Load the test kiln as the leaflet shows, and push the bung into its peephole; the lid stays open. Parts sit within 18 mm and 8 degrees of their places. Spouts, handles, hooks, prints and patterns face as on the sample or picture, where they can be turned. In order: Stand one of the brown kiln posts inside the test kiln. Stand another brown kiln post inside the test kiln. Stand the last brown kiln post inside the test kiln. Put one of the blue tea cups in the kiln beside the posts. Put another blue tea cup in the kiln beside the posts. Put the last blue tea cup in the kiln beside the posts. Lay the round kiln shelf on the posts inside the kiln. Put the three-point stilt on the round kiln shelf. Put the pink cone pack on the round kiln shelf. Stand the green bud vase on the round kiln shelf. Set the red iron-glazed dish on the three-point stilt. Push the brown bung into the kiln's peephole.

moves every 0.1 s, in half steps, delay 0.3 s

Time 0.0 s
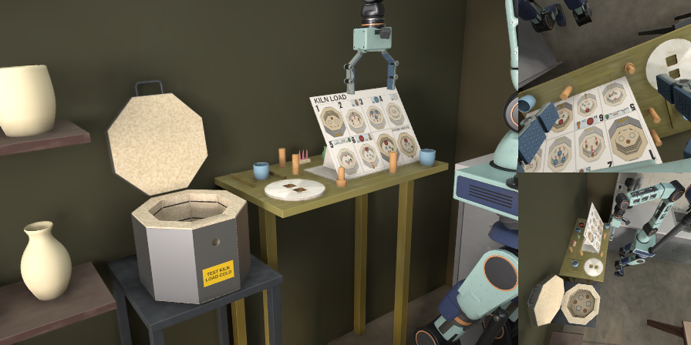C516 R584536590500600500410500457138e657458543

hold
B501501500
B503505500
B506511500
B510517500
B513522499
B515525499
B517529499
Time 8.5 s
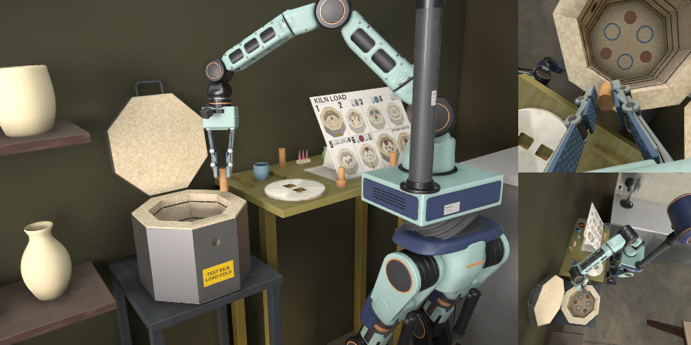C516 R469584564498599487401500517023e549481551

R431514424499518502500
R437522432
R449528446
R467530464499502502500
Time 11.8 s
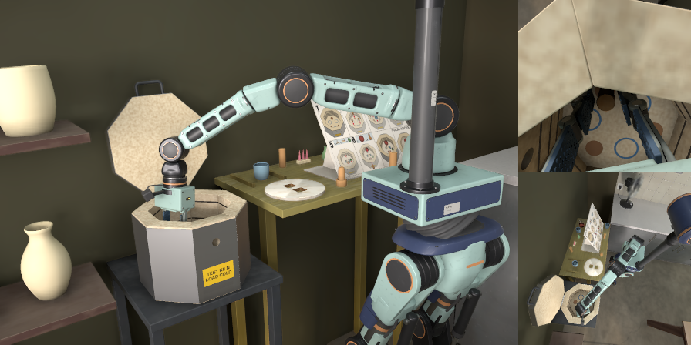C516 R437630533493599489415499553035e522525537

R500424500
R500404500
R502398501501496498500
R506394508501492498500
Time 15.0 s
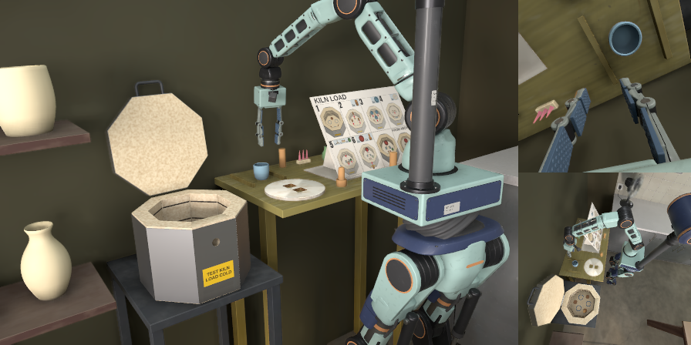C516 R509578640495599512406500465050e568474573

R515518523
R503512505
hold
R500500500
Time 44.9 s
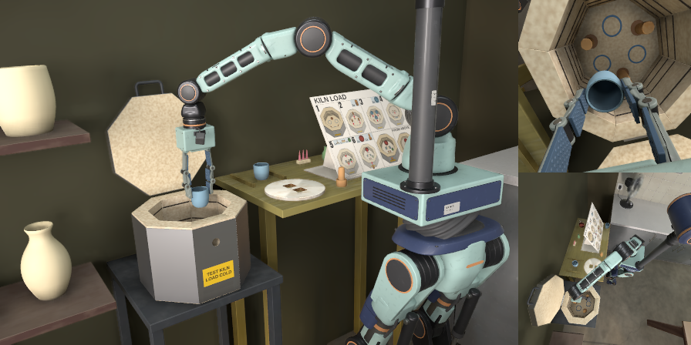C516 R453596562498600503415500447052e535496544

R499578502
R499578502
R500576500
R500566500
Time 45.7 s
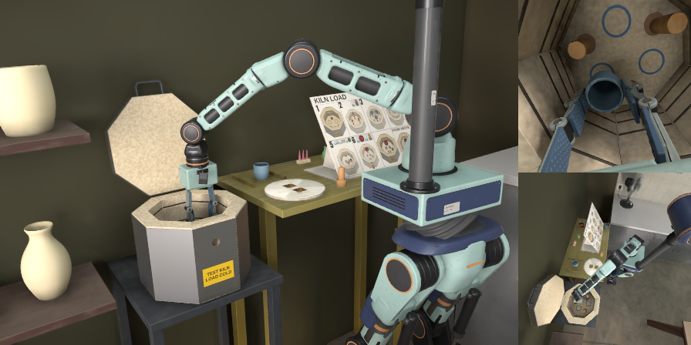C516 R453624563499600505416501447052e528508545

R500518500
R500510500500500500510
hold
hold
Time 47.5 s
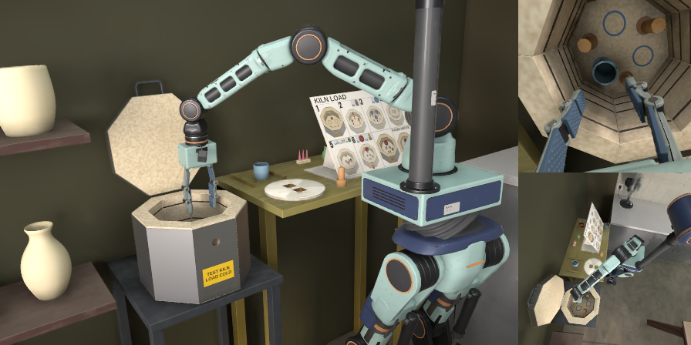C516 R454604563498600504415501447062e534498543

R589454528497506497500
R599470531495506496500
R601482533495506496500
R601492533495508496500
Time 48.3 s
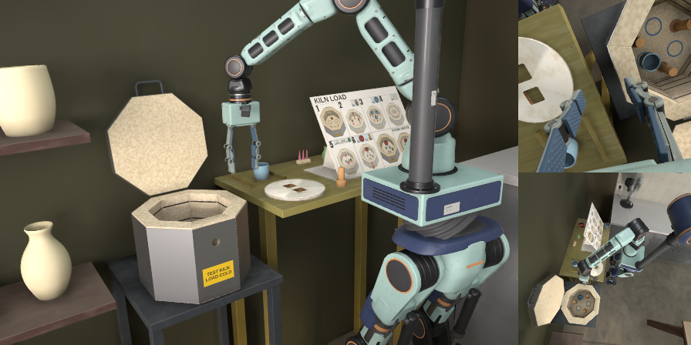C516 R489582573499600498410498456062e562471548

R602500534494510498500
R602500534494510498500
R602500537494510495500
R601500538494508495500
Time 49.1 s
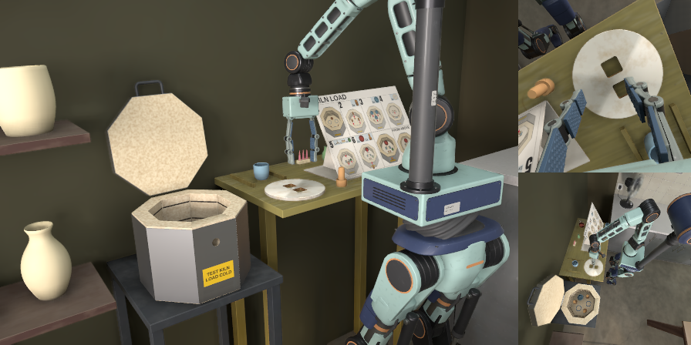C516 R534582587501599489405497468062e588460551

R597500543495508496500
R597500543495508496500
R596500544495508496500
R598500546495508496500
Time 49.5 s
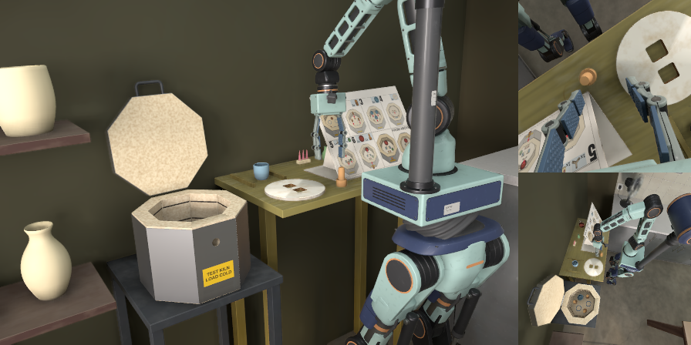C516 R556582596501599485403497475072e597458551

R599500550495510496500
R596500547495508496500e485506530
R597500550495508496500e479510537
R597500550495508496500
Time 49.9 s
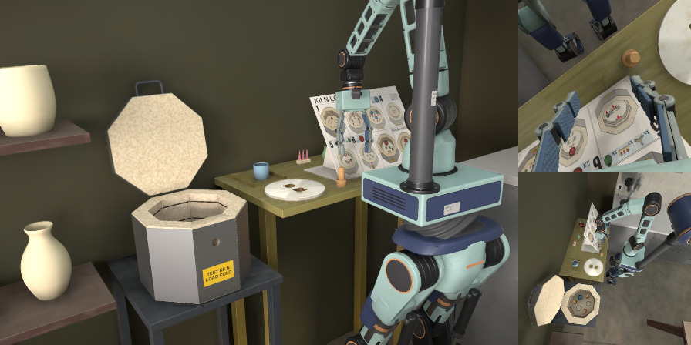C516 R578582605501598481402498481078e599459554

R594500550497506497500
R595500552497506497500
R597500553497506497500
R595502554497506497500
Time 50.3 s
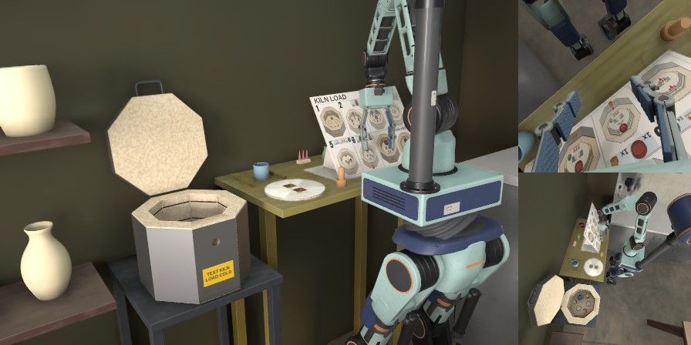C516 R599582616501597477401498488078e596461562

R594502550498506496500
R592504549498506496500
R594508550
R586514547498502499500
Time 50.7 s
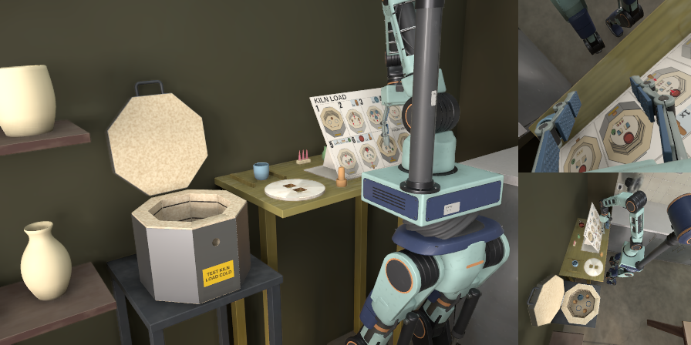C516 R620582627500597474400498493078e595466577

R574516539
R551520527e512528542
R525520513
R506512505
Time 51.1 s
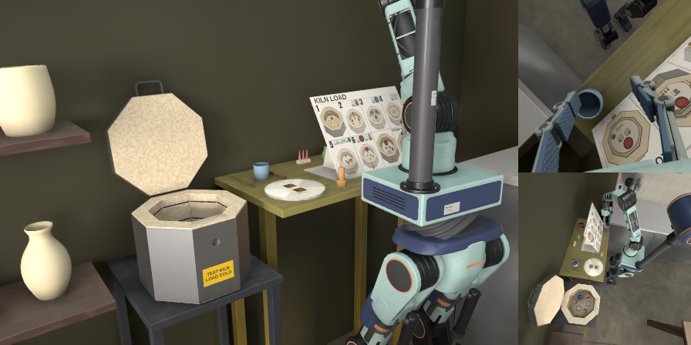C516 R640583638501596472400499496078e599473592

R502504501
hold
hold
R500508500
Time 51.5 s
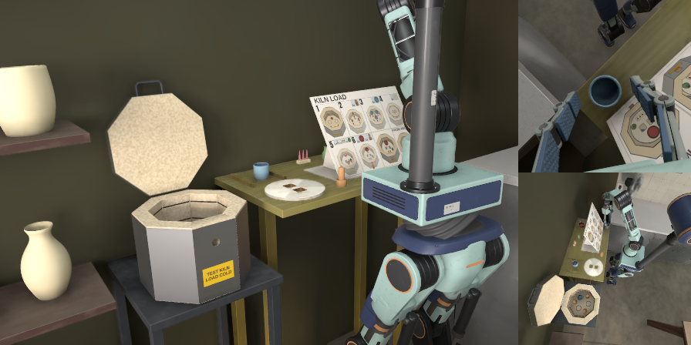C516 R647587641501596472400500496078e602478598

R500518500
R500528500
R500532500
R501530498
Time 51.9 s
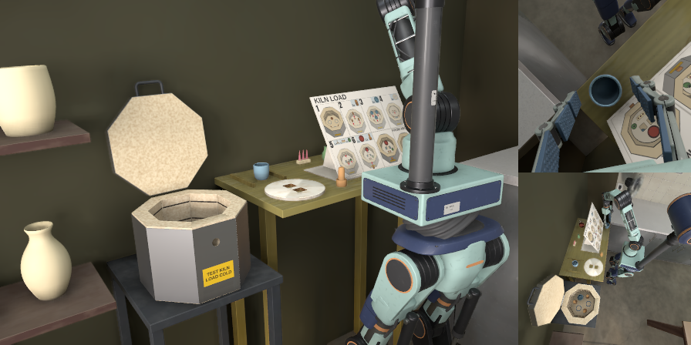C516 R647588642501596473400500496078e601478598

R500522500501500498460
R500512500501500498460
R500504500500500500460
R500502500500500500460
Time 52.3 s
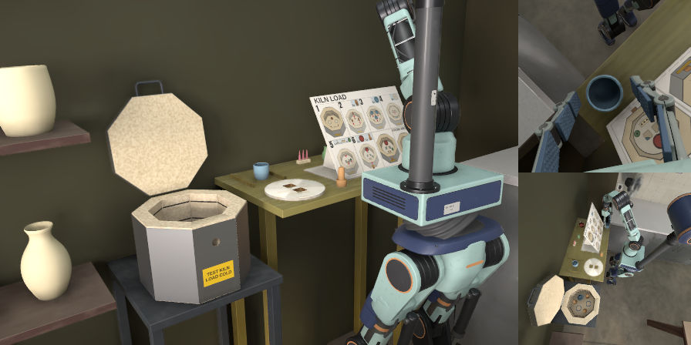C516 R647594641501596472400500496078e602480601

R500500500500500500460
R500500500500500500490
R500500500500500500490
R500500500500500500490
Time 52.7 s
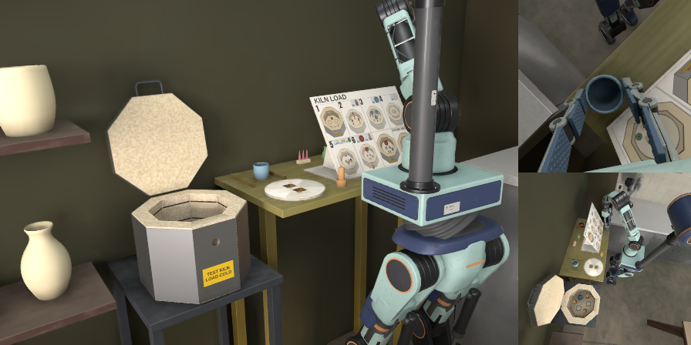C516 R647596642502596473400501496052e602481602

hold
hold
hold
R500488500
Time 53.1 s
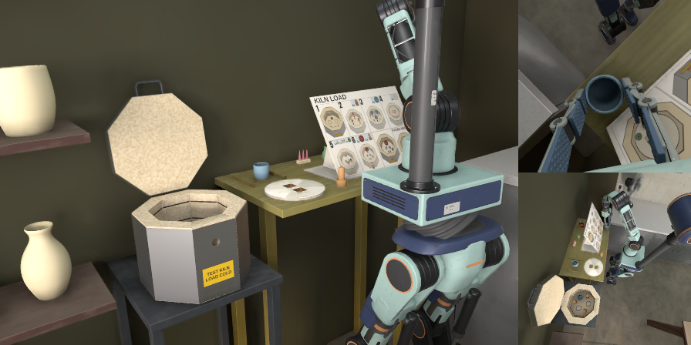C516 R647595642502596473400501496052e602481602

R497472500
R487446494500502500500
R475428487500506500500
R451430472500508500500
R427442459499508502500
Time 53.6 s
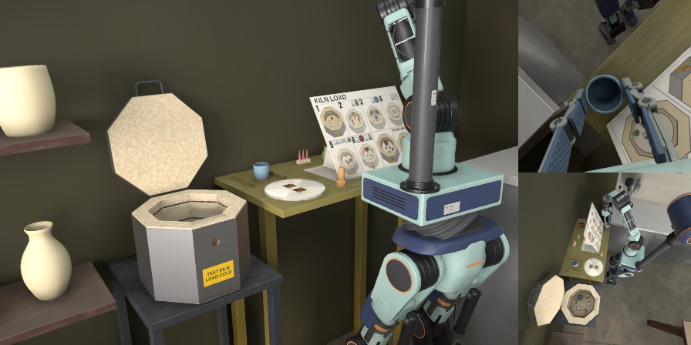C516 R647591641502596473400501496052e601480600

R412460452499508502500
R406474450499510502500
R403486447497510500500e484472432
R405492448497510500500e490478437
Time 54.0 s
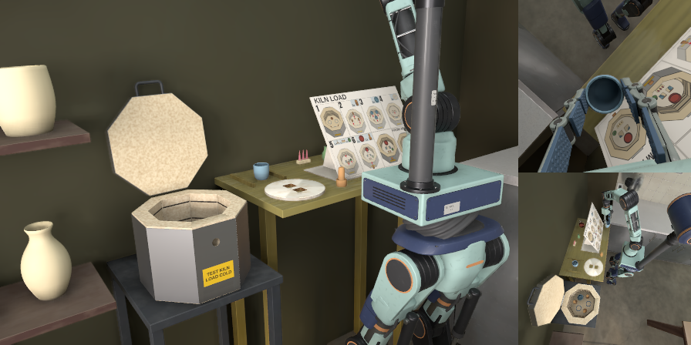C516 R634577635500596474400500502052e598470587

R402498449499512502500e499478439
R403500447499514502500
R405500448499514502500
R402500449499512502500
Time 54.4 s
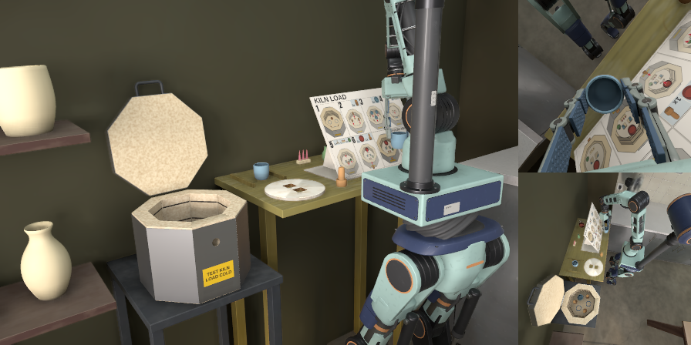C516 R613575623498596473400501509052e596463571

R402500449499512502500
R403500450500514503500
R402500452500516503500
R402498452499516502500
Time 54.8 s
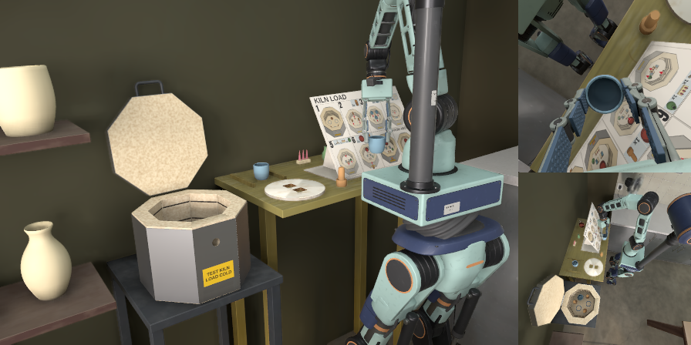C516 R592575612496596473402501519052e598459559

R402500452499514502500
R399500452499514502500
R401500456500516503500
R400500457500516503500
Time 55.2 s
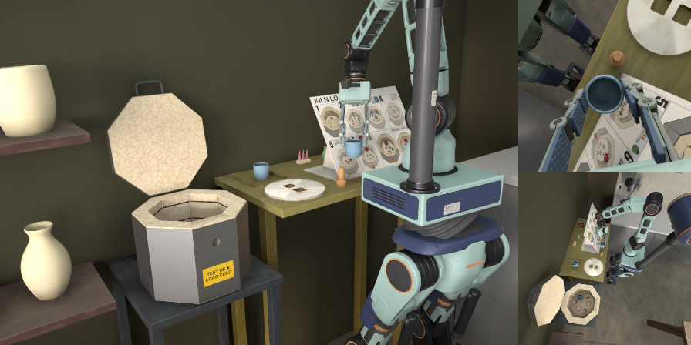C516 R571575601493596474404501530052e601458553

R400500457499514502500
R400500457500514500500
R399500459502516501500
R396498459500516503500
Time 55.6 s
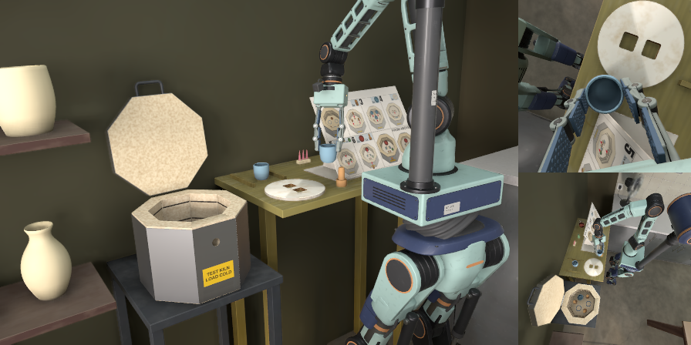C516 R549575591490596475408501540052e599458550

R399500462499514502500
R397500460499514502500
R399500462500514503500e448514490
R398500463500514503500
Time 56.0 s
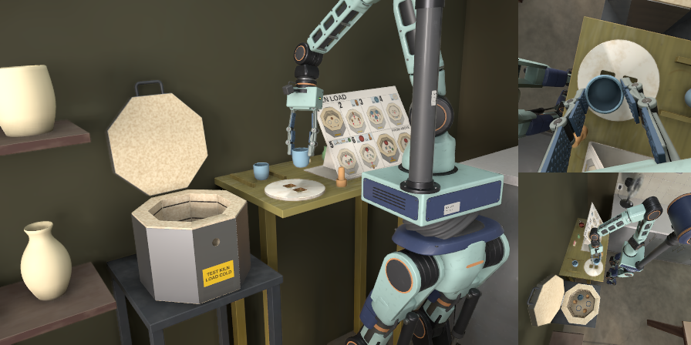C516 R527575582488596476413501550052e591459550

R395500464500514503500
R393500465500514503500
R398500466500512503500
R396500468500512500500
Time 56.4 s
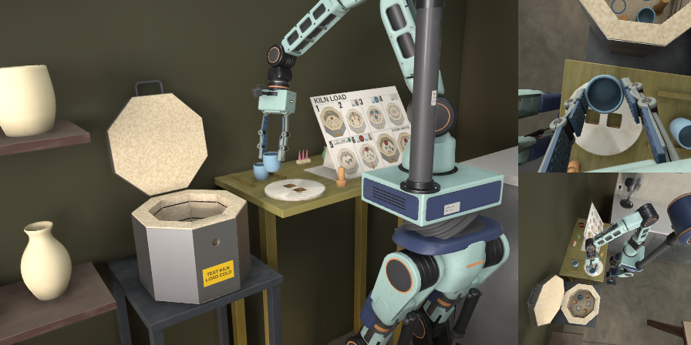C516 R504575574485596478419501559052e580462549

R395500466500512500500
R395502466500510503500
R398502469500510503500
R395504466500510503500
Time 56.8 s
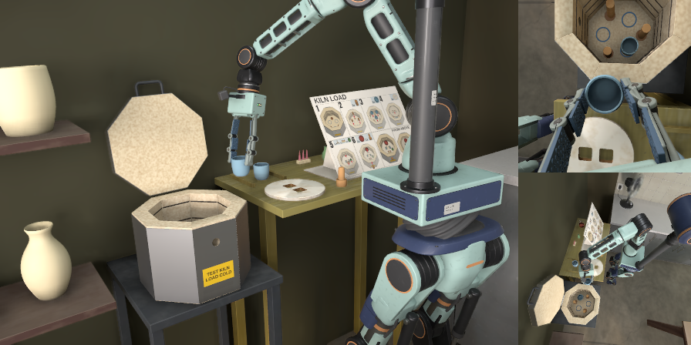C516 R482575566484596479425502566052e566468547

R399512467500508503500
R399520467500508503500
R402536470500506503500
R413550473500504503500
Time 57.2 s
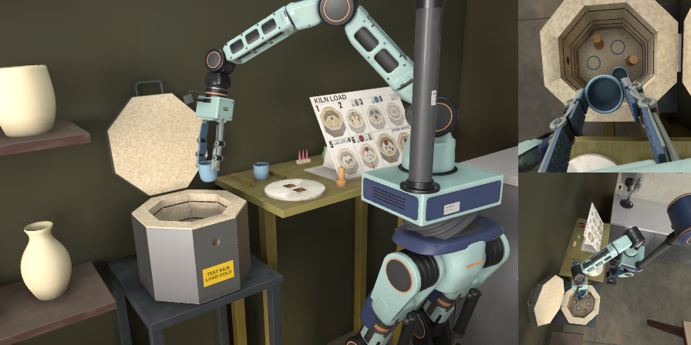C516 R459576559482597481430501571052e551478545

R433564480
R453572487
R477558496
R494536500
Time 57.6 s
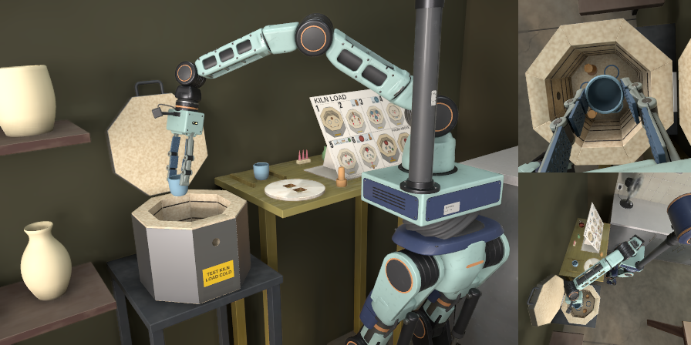C516 R439585552481597482432501574052e536495543

R500516503
hold
hold
R502500501
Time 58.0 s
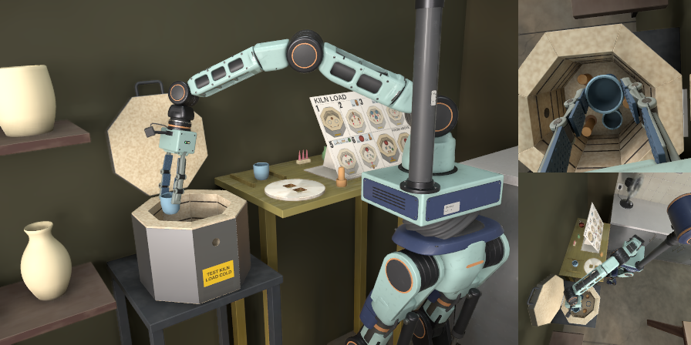C516 R435596550480596482432500574052e530504543

R502502501
R502510501
R500522500
R502544501
R502562501
R500572500
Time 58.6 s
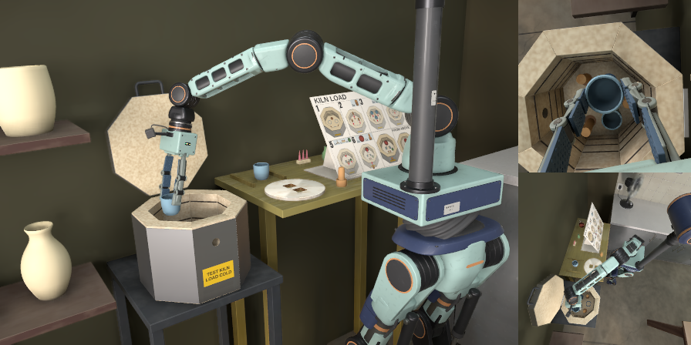C516 R435597551480596482432500574052e530504544

R500574500e481538495
R500574500e484538497
R500570500500500500500
R502558501
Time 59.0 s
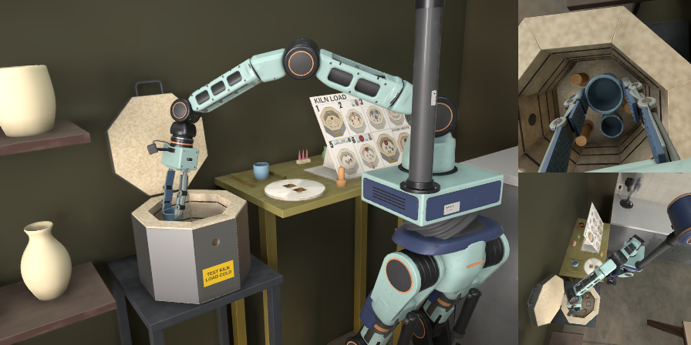C516 R435609551480596482432500574052e528510544

R502550501
R500542500
R498534499
R501524498
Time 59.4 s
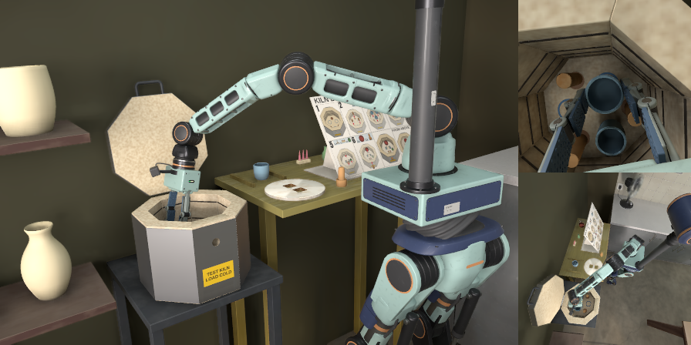C516 R435625551481596482432500573052e524518544

R500514500500500500510
hold
R500502500
hold
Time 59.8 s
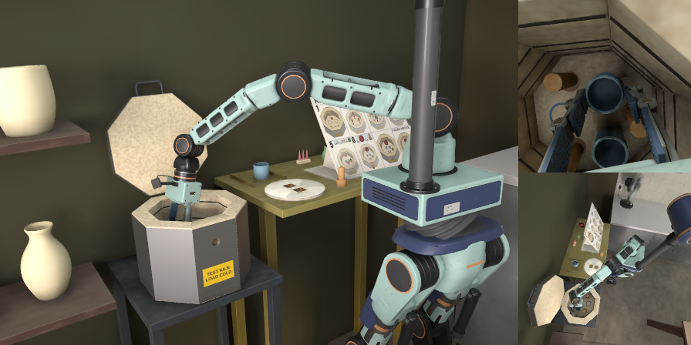C516 R435632551481596482432500573052e523523545

hold
hold
R500488500
R500472500
R500446500
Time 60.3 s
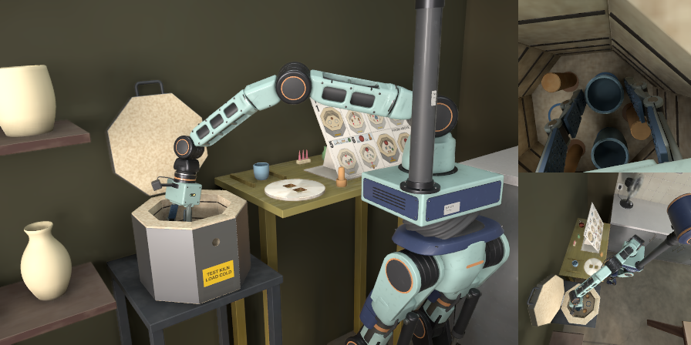C516 R435633551481596482432500573062e523524545

R500424500
R501410498
R500402500500498500500
R503402505503490500500
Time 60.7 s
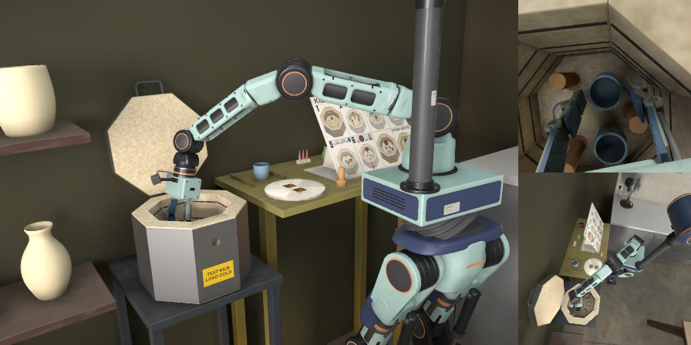C516 R435627551481596482432500573062e524519545

R511404512504484498500
R523406525505476497500
R536416541508472496516
R549430554508470496500
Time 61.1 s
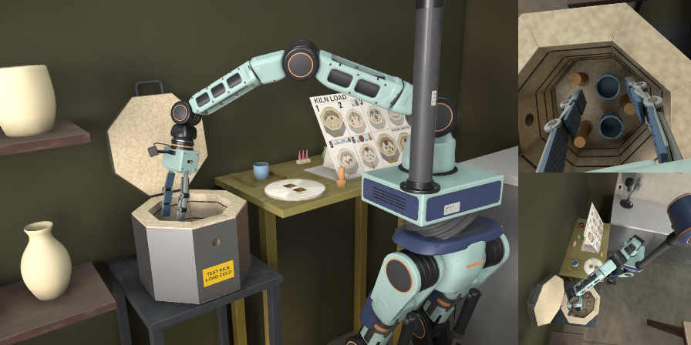C516 R435607551481596482430499572062e528508544

R558446562508468496500
R563464568508466496500
R563476571510464495500
R563488568510466495500
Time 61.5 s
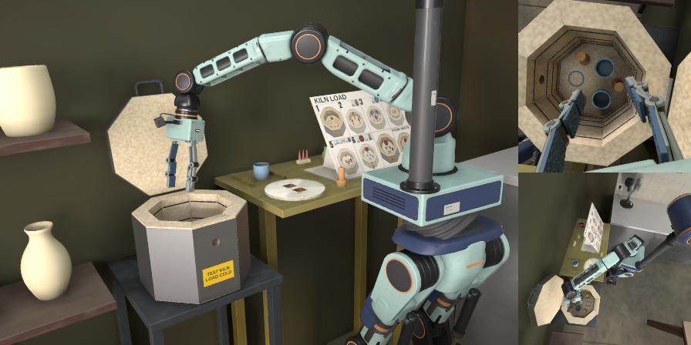C516 R443588559486598484417497556069e534498547

R563494571510466495500e523476517
R564498573510466495500
R564500573508466496500
R566500574508466496500
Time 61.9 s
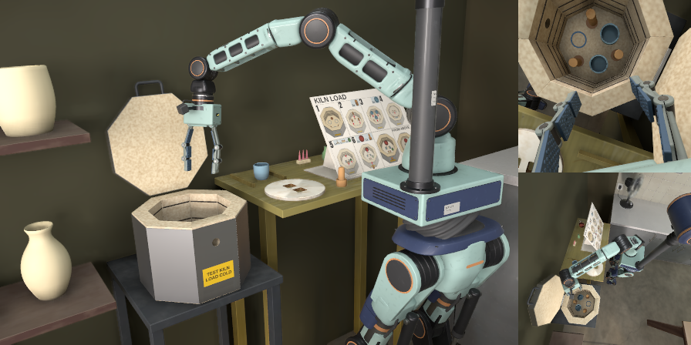C516 R457582574492599488406496533078e541490552

R569500576511466496500
R569500576510468498500
R569502576508472496500
R572504579508476496500
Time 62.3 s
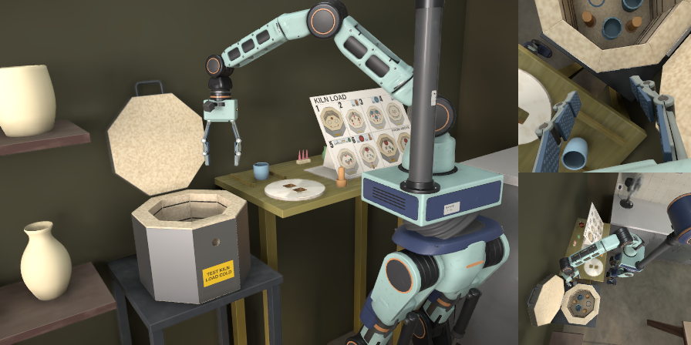C516 R471582591497600493400497507078e547484557

R570506578507478498500
R564512570504486498500
R553516561
R533520538
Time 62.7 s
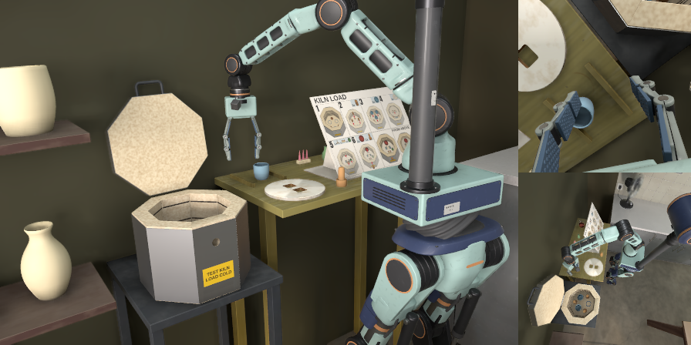C516 R487582608499600499401499485078e554479562

R517520520
R506514505
hold
hold
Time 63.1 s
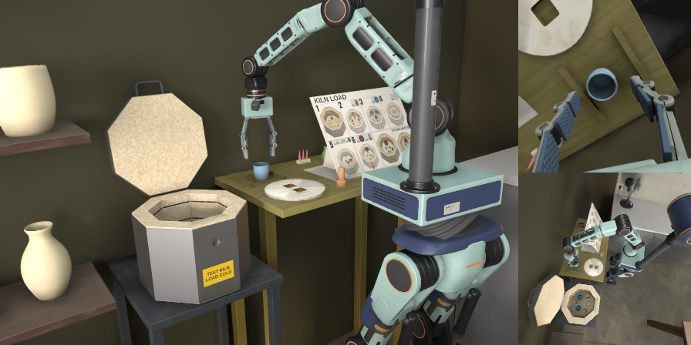C516 R498585621500600500402500479078e558478568

R500506500
R499516502
R498528499
R498532499
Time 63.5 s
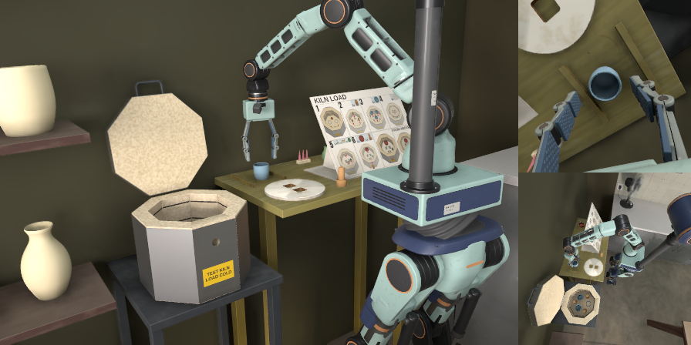C516 R499587621500600501402500479078e557479568

R500530500
R500522500500500500460
R500512500500500500460
R500506500500500500460
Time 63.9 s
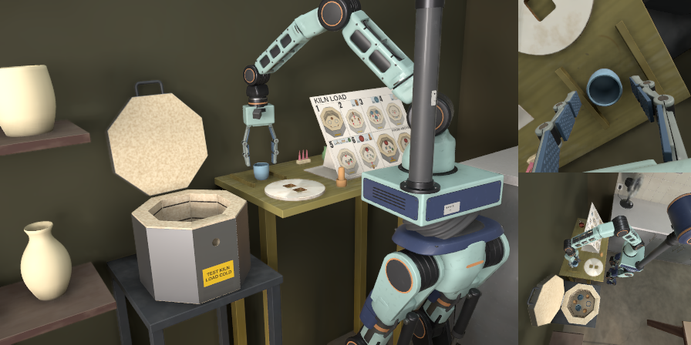C516 R499592621500600501402500479078e556481569

R500502500500500500460
R500500500500500500460
R500500500500500500490
R500500500500500500490
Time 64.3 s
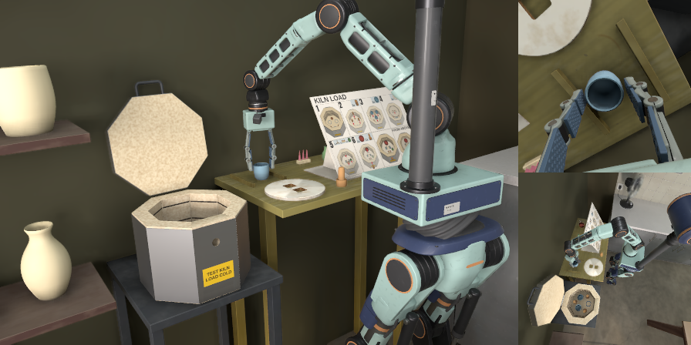C516 R499595621500600501402501479055e555482570

R500500500500500500490
hold
hold
hold
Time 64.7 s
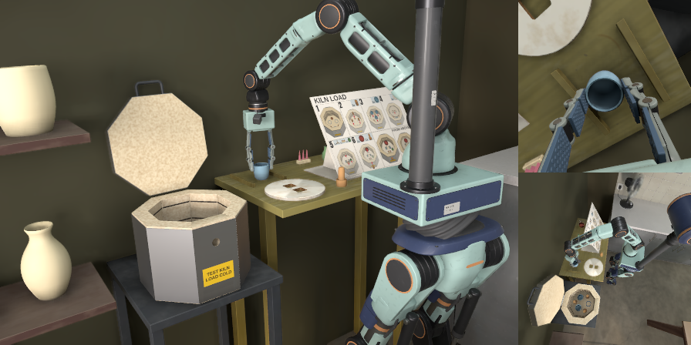C516 R499595621500600501402501479052e555482570

R500488500
R498476496
R488466477500494500500
R476462454500490500500
R464472431500484500500
R456484413500480500500
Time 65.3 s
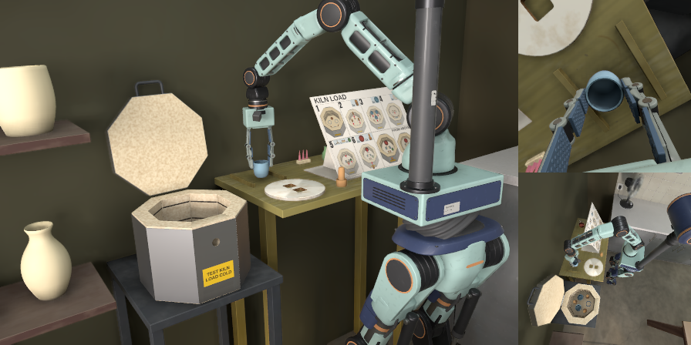C516 R498592621500600501402501478052e555481569

R454496409498476499500
R454498409498474499500
R452500408500472500500e484504460
R452500408500472500500
